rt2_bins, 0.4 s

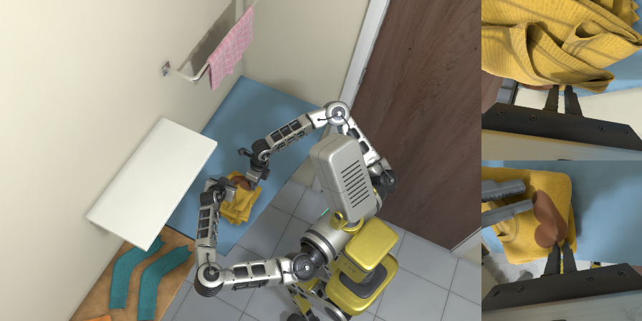R 397 72 61, -6 21 -97, 28 -93 -22, 7. L 476 133 68, 28 -68 -68, 92 39 0, 12. Base. Camera -108 639 1554, 36 -35 -86, -70 -71 0

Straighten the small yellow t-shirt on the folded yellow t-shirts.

0 125 124 138 163 139 129 238 128 128 128 128 128 128 228 128 128 128
